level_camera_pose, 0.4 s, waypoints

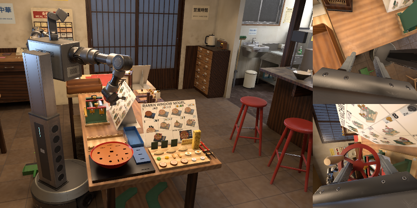R -320 719 1841, -20 35 91, 25 92 -30, 78. L -747 657 2354, 40 91 -11, -25 0 -97, 53. Base. Camera 941, 2 38 93, 100 -4 0
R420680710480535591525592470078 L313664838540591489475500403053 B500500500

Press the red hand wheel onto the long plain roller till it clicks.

R412698689484517597480596480039 L313664839
